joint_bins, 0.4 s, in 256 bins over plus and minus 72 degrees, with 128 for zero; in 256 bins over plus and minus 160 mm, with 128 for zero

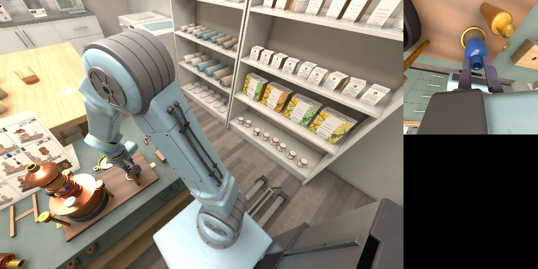R joints -21 22 4 124 -13 40 -13, 423 167 93, 0 0 -100, 50 -87 0, 21. Torso joints 418. Base. Camera 0 134 643, 51 -43 -75, -65 -76 0

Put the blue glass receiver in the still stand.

127 129 128 127 127 128 128 1 128 128 128 128
